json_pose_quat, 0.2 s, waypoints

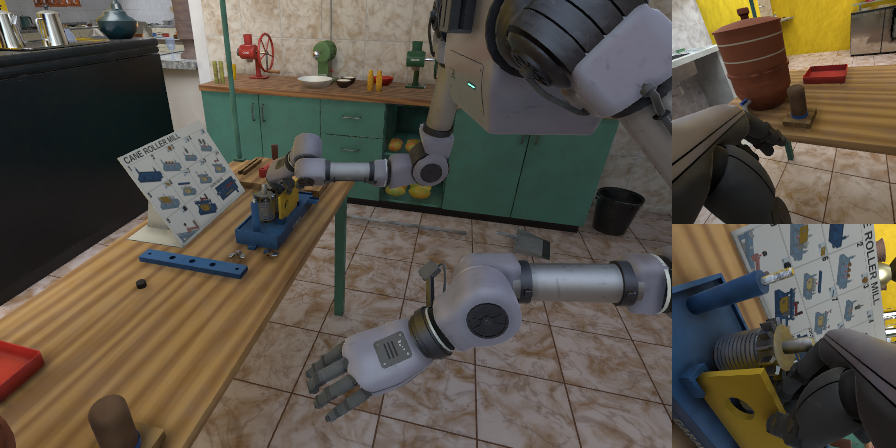R 448 -454 129, -11 -54 -83, 98 -20 0, 2, tips 15 36 124, 21 54 126, 5 53 124, -12 43 55, -28 40 51. L 259 279 175, 25 -35 -90, -91 -39 -10, 96, tips 15 12 123, 26 -105 124, 5 -106 125, -16 -106 122, -40 -102 103. Base. Camera 280 696 645, 1 -88 -48, -100 -1 1
{"right": {"position": [0.448, -0.454, 0.129], "rotation": [0.182, 0.741, 0.606, -0.226], "gripper": 0.002, "thumb": [0.015, 0.036, 0.124], "index": [0.021, 0.054, 0.126], "middle": [0.005, 0.053, 0.124], "ring": [-0.012, 0.043, 0.055], "little": [-0.028, 0.040, 0.051]}, "left": {"position": [0.259, 0.279, 0.175], "rotation": [0.078, 0.808, -0.546, 0.210], "gripper": 0.096, "thumb": [0.015, 0.012, 0.123], "index": [0.026, -0.105, 0.124], "middle": [0.005, -0.106, 0.125], "ring": [-0.016, -0.106, 0.122], "little": [-0.040, -0.102, 0.103]}, "base": [0.000, 0.000, 0.000]}

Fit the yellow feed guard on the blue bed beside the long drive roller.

{"right": {"position": [0.447, -0.454, 0.130], "rotation": [0.180, 0.741, 0.606, -0.227], "gripper": 0.000, "thumb": [0.019, 0.063, 0.113], "index": [0.020, 0.036, 0.118], "middle": [0.005, 0.041, 0.118], "ring": [-0.012, 0.043, 0.056]}}
